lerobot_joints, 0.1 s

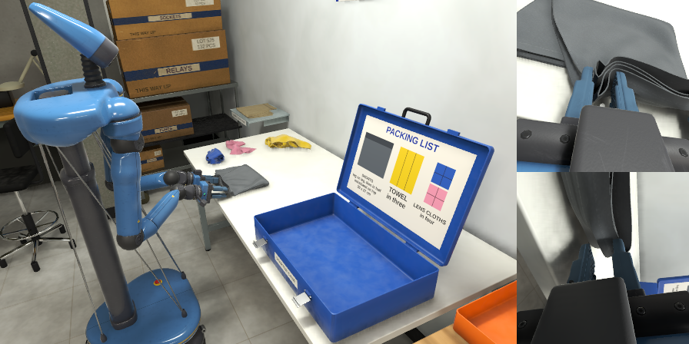R joints -39 -22 123 -54 -48 -34, 463 -75 35, 96 1 -29, 29 0 96, 24. L joints -39 -20 123 -52 -48 59, 470 69 40, 95 -2 -30, 1 -100 9, 24. Torso joints 562. Base. Camera -8 -1518 850, 38 82 -43, 89 -45 -7
{"right_j1.pos": -39.4, "right_j2.pos": -21.6, "right_j3.pos": 123.0, "right_j4.pos": -54.2, "right_j5.pos": -47.9, "right_j6.pos": -33.6, "right_grip.pos": 26, "left_j1.pos": -39.0, "left_j2.pos": -20.1, "left_j3.pos": 123.1, "left_j4.pos": -51.8, "left_j5.pos": -48.3, "left_j6.pos": 58.8, "left_grip.pos": 25, "t1.pos": 562.1, "forward.pos": 0.0, "left.pos": 0.0, "turn_left.pos": 0.0}

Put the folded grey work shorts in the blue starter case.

{"right_j1.pos": -40.5, "right_j2.pos": -24.0, "right_j3.pos": 125.2, "right_j4.pos": -53.9, "right_j5.pos": -49.3, "right_j6.pos": -33.4, "right_grip.pos": 27, "left_j1.pos": -40.3, "left_j2.pos": -22.5, "left_j3.pos": 125.2, "left_j4.pos": -52.4, "left_j5.pos": -49.5, "left_j6.pos": 59.7, "left_grip.pos": 25, "t1.pos": 562.1, "forward.pos": -0.2, "left.pos": 0.0, "turn_left.pos": 0.0}
